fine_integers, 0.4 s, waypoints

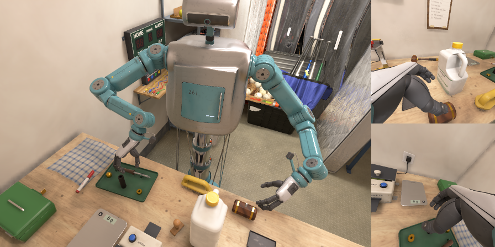R 446 -233 1125, 16 14 -98, 66 -75 0, 44, tips 15 18 124, 21 76 125, 4 77 125. L 395 321 1086, -11 -69 -72, -98 17 -1, 72, tips 15 -3 125, 21 -90 126, 4 -91 125. Base. Camera 910 142 1829, -74 -20 -64, -27 96 1
44555,-23289,112513,-28588,-10709,-3023,4351,1497,1776,12447,2104,7595,12523,420,7658,12511,39542,32114,108599,15893,-19029,6618,7189,1489,-344,12470,2108,-9015,12576,418,-9051,12535,0,0,0

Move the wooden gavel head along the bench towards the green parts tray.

42654,-22813,96942,-29020,-11963,-3,4378,1550,1692,12411,2101,7654,12594,418,7651,12515,39394,31813,97698,16009,-19335,6194,7231,1461,-304,12483,2104,-9037,12574,418,-9073,12536,-15,4,-1
